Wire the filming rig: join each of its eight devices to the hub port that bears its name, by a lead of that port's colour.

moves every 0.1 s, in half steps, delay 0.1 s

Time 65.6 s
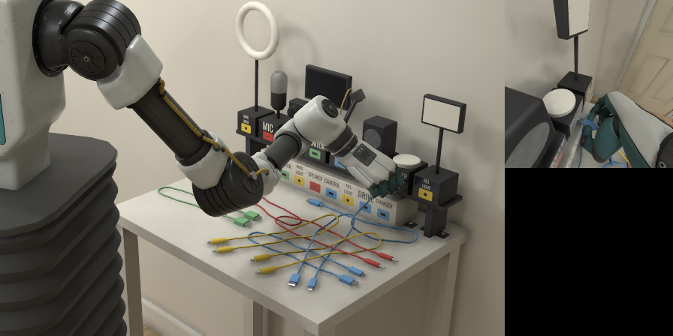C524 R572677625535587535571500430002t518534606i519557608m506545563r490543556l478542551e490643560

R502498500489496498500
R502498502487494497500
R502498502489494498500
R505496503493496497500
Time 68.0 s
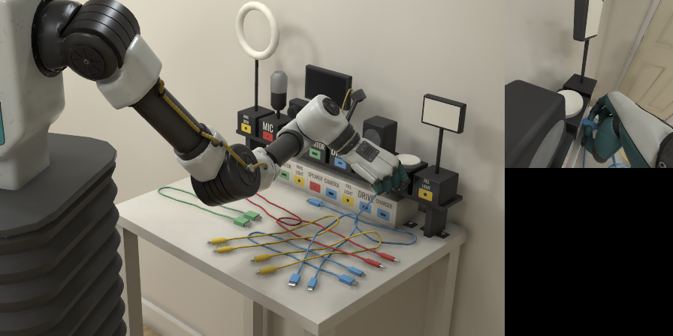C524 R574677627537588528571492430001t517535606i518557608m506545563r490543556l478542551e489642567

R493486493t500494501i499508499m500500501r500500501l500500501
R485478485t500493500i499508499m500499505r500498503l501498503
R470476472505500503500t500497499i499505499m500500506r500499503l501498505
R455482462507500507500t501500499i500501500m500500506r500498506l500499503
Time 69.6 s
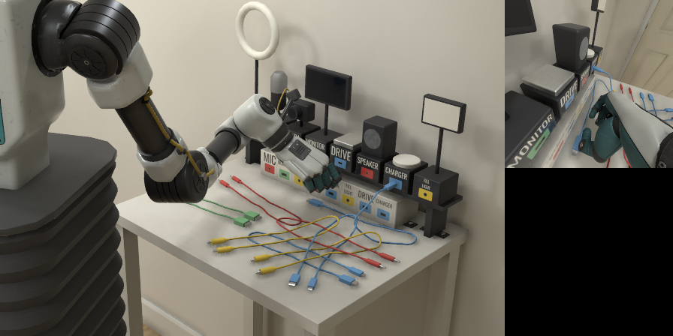C524 R539687650531589535575500434011t518529606i517565608m506543574r490541566l479540559e466649580

R488518511
hold
hold
hold
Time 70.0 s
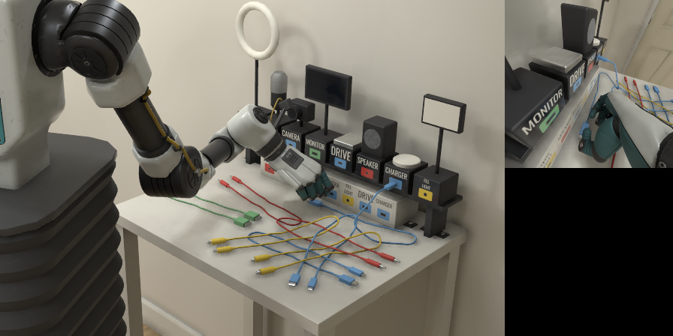C524 R537692653531588535575500434011t518529606i517565608m506543574r490541566l479539560e464648582

hold
hold
R500496498
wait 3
R508506509t500505500i501495500
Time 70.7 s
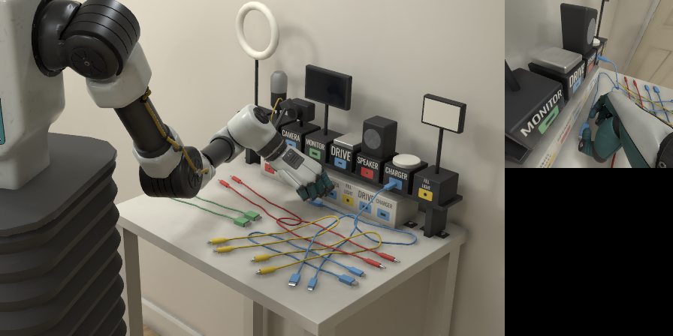C524 R537692653531588535575500434011t518529606i517565608m506543574r490541566l479539560e464648582

R518518519
R521522520500498500500
R515522515i500497500
R510520508
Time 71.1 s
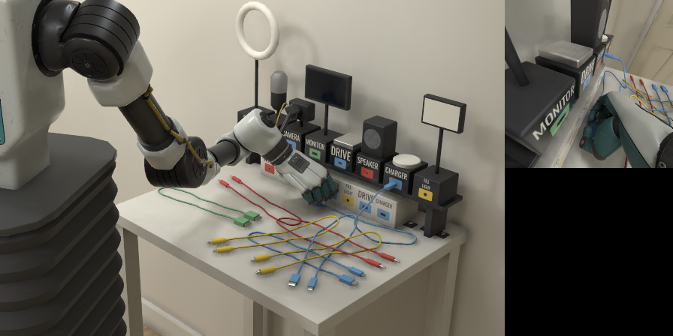C524 R540697657530588536576500435004t518533606i518561608m506543574r490541566l479539560e466645586

R500518502t500498500i500499500
R492512491t500503498i501494497m500500499r500500498l500500499
R487506486t500501500i499500500m500500501r500499500l500501500
R481502479t501505498i501495498m500500499r500500499l500500499
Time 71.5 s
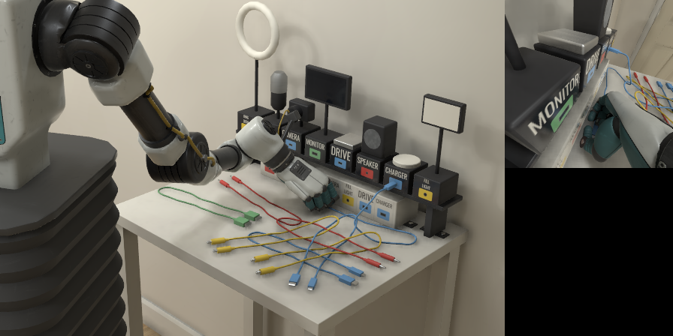C524 R541701657530588536576500435001t518534605i519557606m506543574r490541566l479539559e466643588

R479498478t500500501i500503501m500500501r500500501l500500501
R476498474i500502501
R476498474i499504502
R477498476
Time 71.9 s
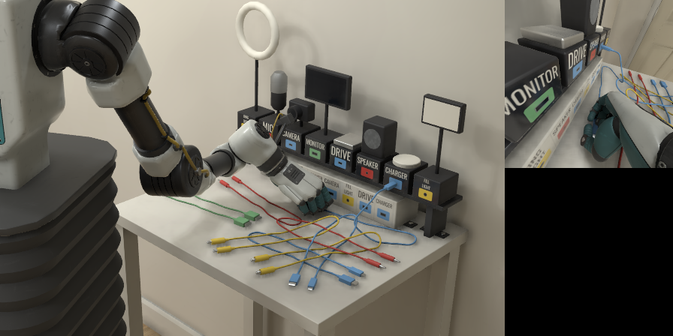C524 R537701652531588536576500435000t518536606i519558607m506543574r490540566l479539560e464648583

R479498478i499502501
R487498484m499500501
hold
hold
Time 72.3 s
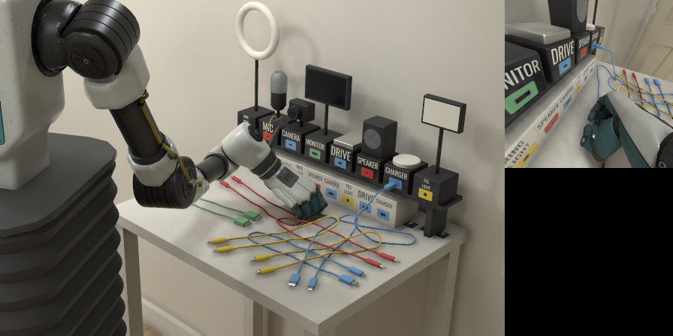C524 R534701648530588536576500435002t518535606i518560608m506543574r490540566l479539560e462651577

hold
R498482500t500492500i499508499m500501500
R500466502500498500500t499491501i498511499
R502464500500490500500i499507499
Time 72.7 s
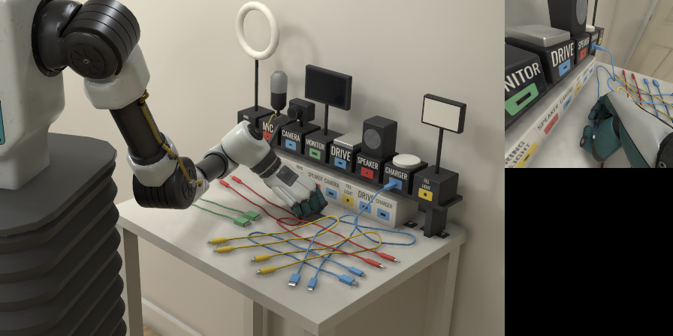C524 R534699648530588536576500435007t518531606i518564608m506544575r490540566l479539560e462651577

R500474498500482500500i500502500
R499484496500474500500m500499500
R499490494500470500500t500500499i500499500
R500494492498468500500i500499500
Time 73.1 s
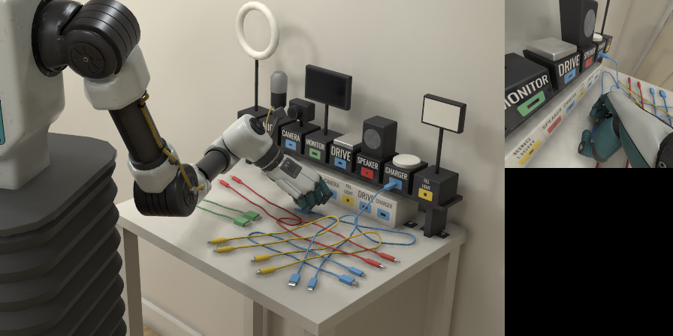C524 R534695648524589539585500447015t517526607i517569608m506544574r490540566l479539560e463653573

R501494494498468500500
R499494496500468500500
R499496496500468500500
R499496494498466500500
